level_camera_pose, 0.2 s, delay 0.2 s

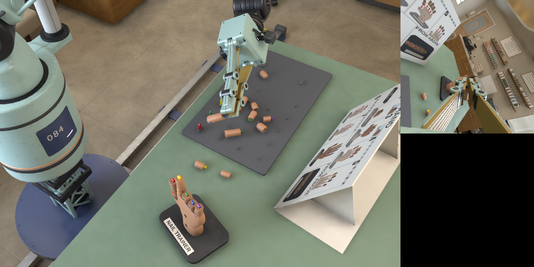R 38 746 682, -21 17 -96, -53 -85 -3, 7. Base. Camera 968, -4 78 63, 100 5 0
R510686420479517404447415497007 B500500500

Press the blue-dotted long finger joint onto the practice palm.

R506683405464508407432429520000
